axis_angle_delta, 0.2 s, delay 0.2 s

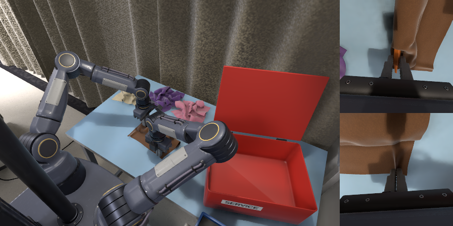R 382 -102 16, 0 0 -100, -1 -100 0, 2. L 490 55 34, 0 0 -100, -100 2 0, 14. Base. Camera -66 -451 868, 59 38 -72, 54 -84 0

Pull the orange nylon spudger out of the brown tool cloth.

right position: 0.0 0.0 0.0; gripper: 0.0
left position: 0.0 1.1 0.0; gripper: 1.1
base: 0.0 0.0 0.0
